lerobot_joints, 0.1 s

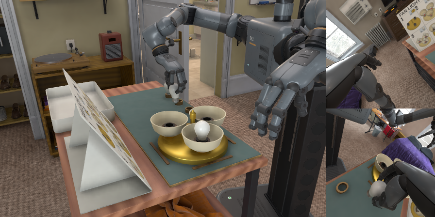R joints 92 57 -77 108 133 -65 -59, 461 2 144, 0 0 -100, -51 86 0, 40, tips 16 18 124, 26 75 124, 6 74 124, -13 42 57. L joints -23 67 64 121 75 -101 21, 351 571 277, 0 0 -100, -94 -35 0, 96, tips 17 13 122, 29 -106 123, 6 -107 125, -18 -107 121. Torso joints 575. Camera 630 1012 518, -11 -90 -41, -99 13 -3
{"right_j1.pos": 92.0, "right_j2.pos": 56.9, "right_j3.pos": -76.8, "right_j4.pos": 107.6, "right_j5.pos": 132.9, "right_j6.pos": -65.5, "right_j7.pos": -58.8, "right_grip.pos": 42, "right_thumb_x.pos": 16.4, "right_thumb_y.pos": 17.6, "right_thumb_z.pos": 123.6, "right_index_x.pos": 26.1, "right_index_y.pos": 74.7, "right_index_z.pos": 124.4, "right_middle_x.pos": 5.6, "right_middle_y.pos": 74.3, "right_middle_z.pos": 124.1, "right_ring_x.pos": -13.5, "right_ring_y.pos": 42.1, "right_ring_z.pos": 57.0, "left_j1.pos": -23.2, "left_j2.pos": 67.0, "left_j3.pos": 64.3, "left_j4.pos": 120.9, "left_j5.pos": 74.6, "left_j6.pos": -100.9, "left_j7.pos": 20.8, "left_grip.pos": 100, "left_thumb_x.pos": 16.9, "left_thumb_y.pos": 12.7, "left_thumb_z.pos": 122.0, "left_index_x.pos": 29.1, "left_index_y.pos": -106.0, "left_index_z.pos": 123.5, "left_middle_x.pos": 5.6, "left_middle_y.pos": -106.9, "left_middle_z.pos": 124.6, "left_ring_x.pos": -18.0, "left_ring_y.pos": -107.0, "left_ring_z.pos": 121.0, "t1.pos": 574.6}

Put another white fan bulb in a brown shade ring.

{"right_j1.pos": 93.7, "right_j2.pos": 45.3, "right_j3.pos": -74.9, "right_j4.pos": 96.0, "right_j5.pos": 133.8, "right_j6.pos": -71.0, "right_j7.pos": -63.3, "right_grip.pos": 27, "right_thumb_x.pos": 17.8, "right_thumb_y.pos": 36.2, "right_thumb_z.pos": 120.4, "right_index_x.pos": 25.1, "right_index_y.pos": 65.1, "right_index_z.pos": 122.5, "right_middle_x.pos": 5.6, "right_middle_y.pos": 66.5, "right_middle_z.pos": 122.3, "right_ring_x.pos": -13.3, "right_ring_y.pos": 41.7, "right_ring_z.pos": 57.2, "left_j1.pos": -23.2, "left_j2.pos": 66.9, "left_j3.pos": 64.4, "left_j4.pos": 120.9, "left_j5.pos": 74.6, "left_j6.pos": -100.9, "left_j7.pos": 20.7, "left_grip.pos": 100, "left_thumb_x.pos": 16.9, "left_thumb_y.pos": 12.7, "left_thumb_z.pos": 122.0, "left_index_x.pos": 29.1, "left_index_y.pos": -106.0, "left_index_z.pos": 123.5, "left_middle_x.pos": 5.6, "left_middle_y.pos": -106.9, "left_middle_z.pos": 124.6, "left_ring_x.pos": -18.0, "left_ring_y.pos": -107.0, "left_ring_z.pos": 121.0, "t1.pos": 575.0}
